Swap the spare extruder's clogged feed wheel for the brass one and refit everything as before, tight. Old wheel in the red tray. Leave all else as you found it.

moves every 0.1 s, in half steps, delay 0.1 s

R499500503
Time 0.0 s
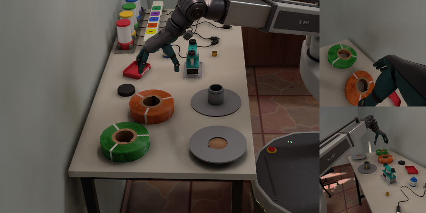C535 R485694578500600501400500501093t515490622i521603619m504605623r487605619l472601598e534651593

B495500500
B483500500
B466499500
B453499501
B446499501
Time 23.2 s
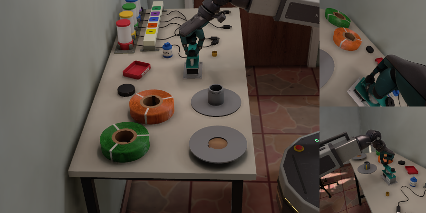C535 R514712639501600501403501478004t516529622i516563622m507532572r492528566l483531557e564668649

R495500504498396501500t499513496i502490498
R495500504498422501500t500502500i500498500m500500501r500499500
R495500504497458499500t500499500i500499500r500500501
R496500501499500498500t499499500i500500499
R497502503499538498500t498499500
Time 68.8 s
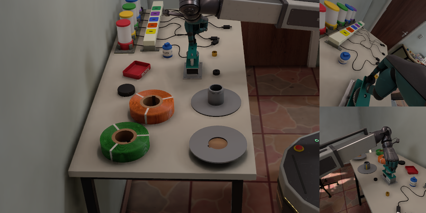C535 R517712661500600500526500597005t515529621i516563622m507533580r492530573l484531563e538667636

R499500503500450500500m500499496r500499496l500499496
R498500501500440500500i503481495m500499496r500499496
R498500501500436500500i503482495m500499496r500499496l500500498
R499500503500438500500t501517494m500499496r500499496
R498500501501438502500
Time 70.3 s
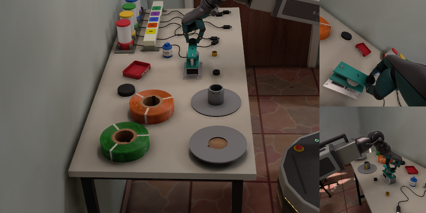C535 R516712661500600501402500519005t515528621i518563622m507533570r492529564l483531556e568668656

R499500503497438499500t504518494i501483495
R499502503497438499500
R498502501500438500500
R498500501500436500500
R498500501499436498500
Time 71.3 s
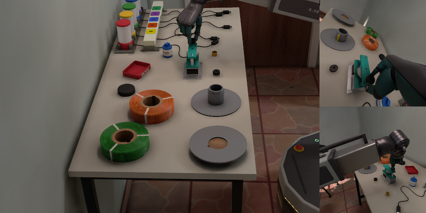C535 R516712661500600500435500424005t517528622i516563622m507532570r492529564l483531556e556667678

hold
R500500500500500500500
hold
hold
R498494501
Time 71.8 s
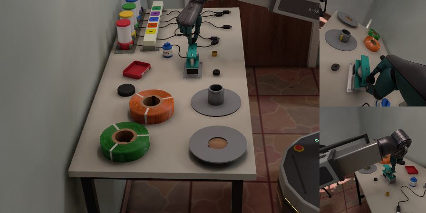C535 R516712661500600500438500422005t516528621i516563622m507532570r492529564l483531556e554667679

R498486501
R498478501
R496476500500502500500
R480486499500508500500
R463502497500514500500
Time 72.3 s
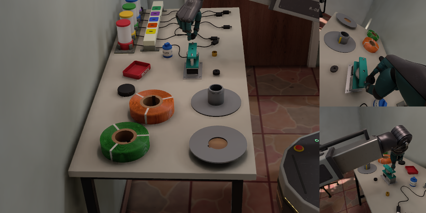C535 R515707661500600500437500423005t516528621i516563622m507532570r492529564l483531556e554663679

R442520494500522500500
R428534490500528500500
R424550490500532500500
R428560490500534500500
R440574492501534502500
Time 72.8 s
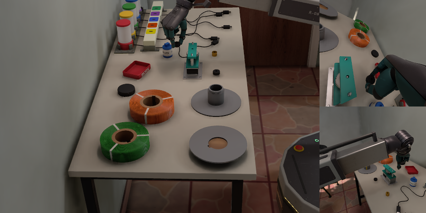C535 R499715659501600500421501439005t516528621i516563622m507532570r492529564l483531556e544668675

R455580493501532502500
R473574497499526503500
R487562499499520503500
R496544500
R500526500
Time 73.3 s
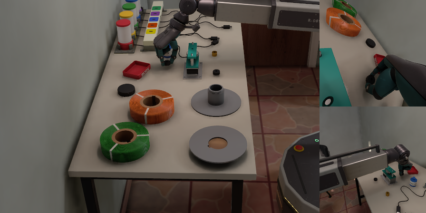C535 R491733657500600499409500459005t516528621i516563622m507533570r492529564l483531556e539684669

R501514502
R501508502
hold
R498502501
hold
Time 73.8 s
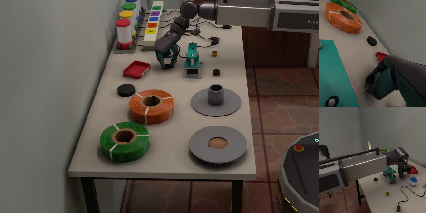C535 R491736657500600500409500459005t516528621i516563622m507532570r492529564l483531556e540687668

hold
R500500500t500513496i502486497
R500500500500498500500t500504499i501495499
R500500500500500500500t500499500i500500499r500500501
R499500503i500501500r500500501
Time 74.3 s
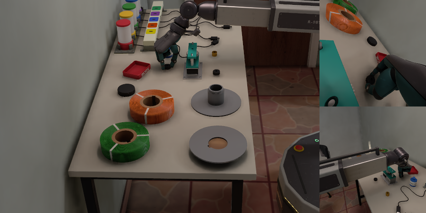C535 R491736657500600500409500459006t516527622i517563623m507533570r492529564l483531556e539687668

R499498503t501500500i500501500r500500499
R499496503t501500500i500501500r500500499
R500488500t500497500i500503500
R500478500500502500500t500500499i500501500m500500501r500500501
R502458499500510500500t500497500i500504500m500500503r500500502l500500502
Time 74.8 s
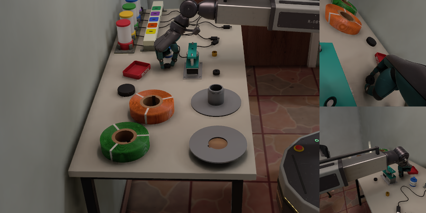C535 R491734657500600500409500459010t516525622i516567623m507533570r493529565l483531557e539686668

R508438499500520500500t499494500i499508500r499500503
R521422494500528500500t499492500i499510500m500502510r499502509l500500508
R536418489500532500500t499494500m500501507l500499508
R554422484499534498500m500500508r499501506l499501508
R566434482499534498500i500502500m500501506r500501503l500501505
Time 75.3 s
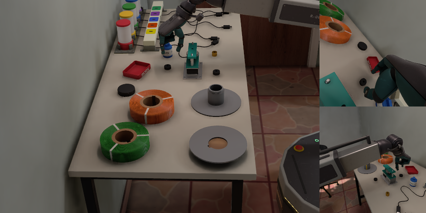C535 R497716655500600500402500480023t515518621i515577623m507534579r492530574l483530565e546672663

R571450480500532500500r500501503l500502504
R571468478500530500500m499503505
R556492484499524498500l500501502
R536512489501516497500l500500502
R516532496501508497500
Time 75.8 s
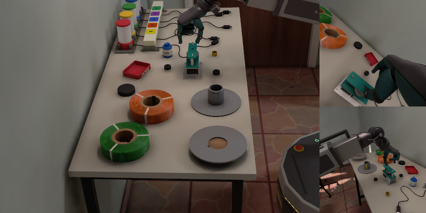C535 R513708651500600500400500506025t515517622i516578623m506536586r492531578l482532569e565664653

R504542499
R498536501500500500500
R498524501t500501500i499497500
R498512501t500504500i499494500
R499506503t500508500i500491500
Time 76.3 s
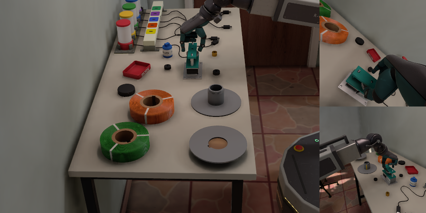C535 R515716650500600500400500509024t515517622i515577623m506536587r492531578l482532570e567670651

Rt500510501i500490500
R501500502500498500500t500509500i501490499
Rt500497500i500496500
R498500501500502500500t500504499i500497500
Rt502515495i502486497m500499497r500499496l501500498
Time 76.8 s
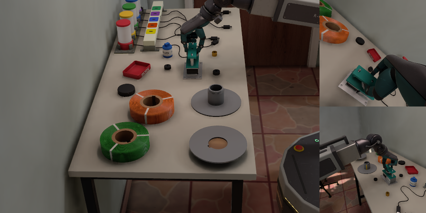C535 R515716650500600500400500508014t515522622i515567623m506536587r492531578l482532570e567671651

Rt503526491i504477494m500498496l501499496
Rt503527490i505474492m501498496r500499496l502499496
Rt503527490i504473491m501498496r500499496l502499496
Rt502527490m500498496r500499496l502500496
Rm500499496r500499496l501499496
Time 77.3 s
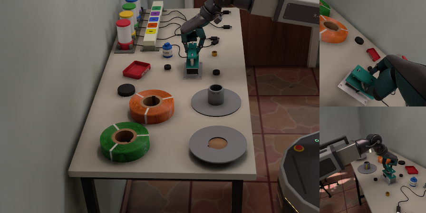C535 R515716651500600500400500509010t517525622i521565623m507534582r492530573l483531565e567671651

R499498498i499474491m500499496r500499496l501499496
R499492498t502528489m500499496r500499496l500500497
R499486498m500499496r500499496
R498482501t504527490m500499496r500499496l500501498
R498480501m500499496r500500496
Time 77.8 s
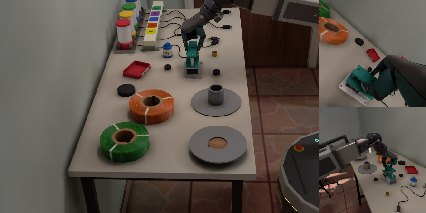C535 R515714650500600500400500509009t516525622i516565623m507532575r492529568l483530559e568670651

R499476503
R498472501i504474492m500500497r500500497l500500499
R488474496
R476482487
R454496474499500498500
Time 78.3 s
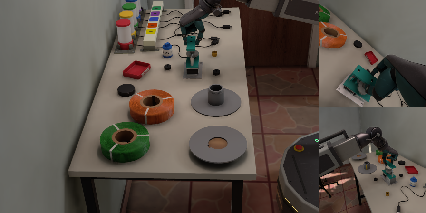C535 R514707649500600500400500509008t516525622i518566623m507532571r492528565l483531557e566664651

R437510463
R424524456499500498500
R419532455499500498500
R421544454
R427554459499500498500
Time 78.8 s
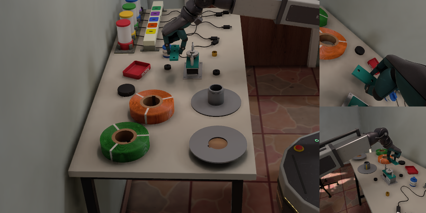C535 R496712639502600500400502509008t516525622i518566623m507532571r492528565l483531557e550666643

R437566463
R447574471499500498500
R466574483
R485568493
R496548500
